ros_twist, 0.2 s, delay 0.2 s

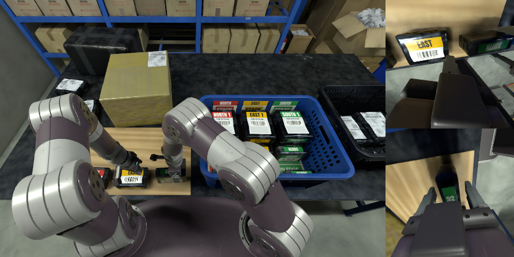R 322 76 101, 0 -1 -100, -100 -4 0, 72. L 311 243 140, 2 -22 -97, -24 -95 21, 0. Base. Head 0 55. Camera 14 2 904, 57 0 -82, 0 -100 0

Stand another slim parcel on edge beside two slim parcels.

right_twist: {linear: {x: 0.004, y: 0.000, z: 0.001}, angular: {x: 0.00, y: 0.00, z: 0.00}}
right_gripper: {position: 0.043}
left_twist: {linear: {x: 0.000, y: 0.000, z: 0.000}, angular: {x: 0.00, y: 0.00, z: 0.00}}
left_gripper: {position: 0.000}
cmd_vel: {linear: {x: 0.000, y: 0.000}, angular: {z: 0.00}}
head: {pan: 0.00, tilt: 0.00}
